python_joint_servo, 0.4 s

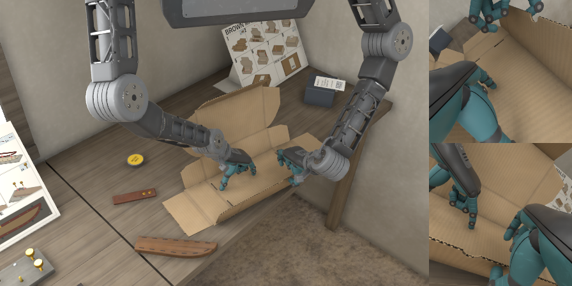R joints -8 37 -116 81 -73 -85 137, -51 -177 58, 23 9 -97, 95 19 25, 29, tips 16 17 107, 16 77 107, 6 44 74, -10 40 66. L joints -39 9 -43 81 1 -14 -37, -3 -44 12, 1 0 -100, -34 94 0, 74, tips 16 14 122, 14 -108 122, 6 -43 74, -10 -40 66. Torso joints 652. Base. Camera -913 240 966, 74 -17 -65, -21 -98 1
right.servo_j([-0.137, 0.646, -2.020, 1.406, -1.273, -1.476, 2.392])
right.gripper.move(0.029)
right.move_thumb(0.016, 0.017, 0.107)
right.move_index(0.016, 0.077, 0.107)
right.move_middle(0.006, 0.044, 0.074)
right.move_ring(-0.010, 0.040, 0.066)
left.servo_j([-0.676, 0.149, -0.750, 1.405, 0.025, -0.248, -0.652])
left.gripper.move(0.074)
left.move_thumb(0.016, 0.014, 0.122)
left.move_index(0.014, -0.108, 0.122)
left.move_middle(0.006, -0.043, 0.074)
left.move_ring(-0.010, -0.040, 0.066)
torso.move(0.652)
base.move(0.000, 0.000, 0.000)

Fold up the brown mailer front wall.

right.servo_j([-0.138, 0.676, -1.870, 1.514, -1.047, -1.487, 2.546])
right.gripper.move(0.027)
right.move_thumb(0.016, 0.019, 0.106)
right.move_index(0.016, 0.077, 0.108)
left.servo_j([-0.655, 0.155, -0.764, 1.371, 0.041, -0.228, -0.653])
left.gripper.move(0.060)
left.move_thumb(0.016, 0.005, 0.125)
left.move_index(0.018, -0.102, 0.124)
left.move_middle(0.006, -0.043, 0.075)
left.move_ring(-0.011, -0.040, 0.066)
torso.move(0.651)
